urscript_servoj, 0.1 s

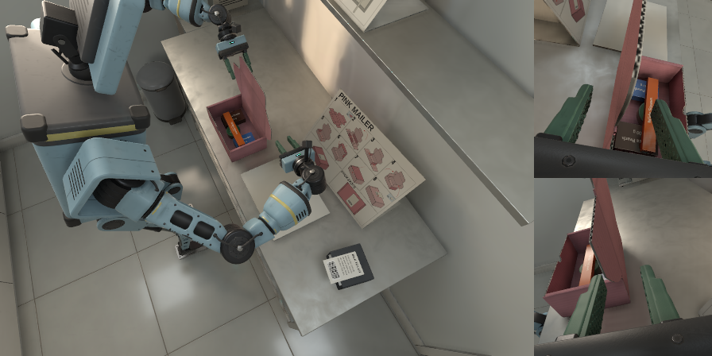R joints 63 42 -41 76 -54 74 -80, 541 -192 179, 0 95 -30, 100 -1 -2, 36. L joints 105 50 -92 94 -46 50 -66, 521 123 232, 0 -81 -58, -100 0 0, 60. Torso joints 453. Base. Camera 235 -677 1071, 19 39 -90, 90 -44 0
servoj([1.1031, 0.7395, -0.7077, 1.3309, -0.9483, 1.2858, -1.3992]) # right
rq_move(172) # right
servoj([1.8271, 0.8663, -1.6124, 1.6444, -0.8055, 0.8797, -1.1519]) # left
rq_move(115) # left
set_torso([0.453])
set_base([0.000, 0.000, 0.0000])

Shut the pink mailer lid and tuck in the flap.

servoj([1.1113, 0.7127, -0.7000, 1.2828, -0.9341, 1.3018, -1.4262]) # right
servoj([1.8239, 0.8648, -1.6135, 1.6480, -0.8090, 0.8733, -1.1505]) # left
set_base([0.000, 0.000, 0.0002])
